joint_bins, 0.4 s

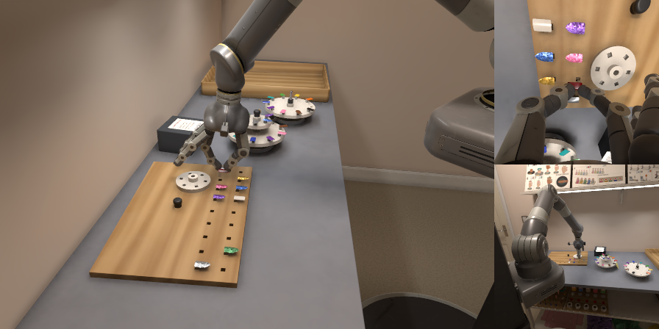R joints -48 52 -23 93 22 42 -47, 586 317 67, 7 6 -100, 72 68 9, 3, tips 0 -15 176, 30 113 166, 0 12 178, -30 113 166. Torso joints 777. Base. Camera -113 880 580, 63 -59 -50, -67 -74 2

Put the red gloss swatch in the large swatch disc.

142 103 117 140 113 150 105 0 128 128 128 128 123 131 128 128 128 128 123 131 127 128 128 128
